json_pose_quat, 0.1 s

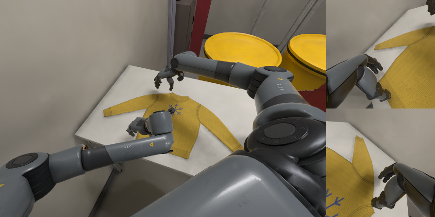R 643 -331 72, 1 0 -100, 75 67 1, 59, tips 17 9 124, 27 85 125, 6 84 125, -16 83 121. L 435 -107 61, 0 0 -100, -84 -53 0, 63, tips 17 -6 124, 27 -86 125, 6 -86 125, -16 -84 121. Base. Head -29 53. Camera 116 -36 659, 53 -29 -80, -48 -88 0
{"right": {"position": [0.643, -0.331, 0.072], "rotation": [0.003, 0.409, 0.913, 0.002], "gripper": 0.059, "thumb": [0.017, 0.009, 0.124], "index": [0.027, 0.085, 0.125], "middle": [0.006, 0.084, 0.125], "ring": [-0.016, 0.083, 0.121]}, "left": {"position": [0.435, -0.107, 0.061], "rotation": [0.001, 0.876, -0.482, -0.002], "gripper": 0.063, "thumb": [0.017, -0.006, 0.124], "index": [0.027, -0.086, 0.125], "middle": [0.006, -0.086, 0.125], "ring": [-0.016, -0.084, 0.121]}, "base": [0.000, 0.000, 0.000], "head": [-0.498, 0.920]}

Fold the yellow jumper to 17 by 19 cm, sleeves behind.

{"right": {"position": [0.644, -0.331, 0.062], "rotation": [0.004, 0.408, 0.913, 0.002], "gripper": 0.052, "thumb": [0.017, 0.013, 0.124], "index": [0.027, 0.082, 0.125], "middle": [0.006, 0.082, 0.125], "ring": [-0.016, 0.082, 0.121]}, "left": {"position": [0.434, -0.106, 0.056], "rotation": [0.001, 0.881, -0.473, -0.001], "gripper": 0.057, "thumb": [0.017, -0.008, 0.124], "index": [0.027, -0.082, 0.125], "middle": [0.006, -0.082, 0.125], "ring": [-0.016, -0.081, 0.121]}}
